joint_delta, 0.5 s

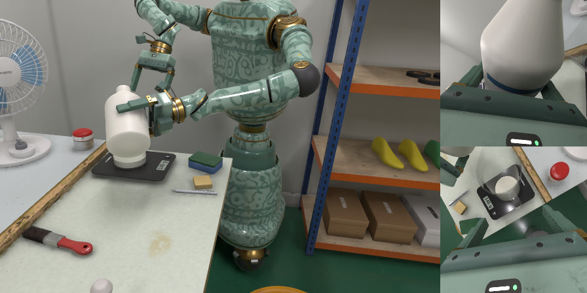R joints 116 5 -106 91 -125 72 -132, 556 82 213, 47 22 -86, 44 -90 1, 110. L joints 78 52 -87 92 -14 -41 -128, 720 285 198, 99 -11 -11, -15 -40 -91, 95. Torso joints 257. Camera 985 1006 495, -56 -71 -43, -80 60 4

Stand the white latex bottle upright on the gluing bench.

R500500500501500500500500 L451502556477493495606494
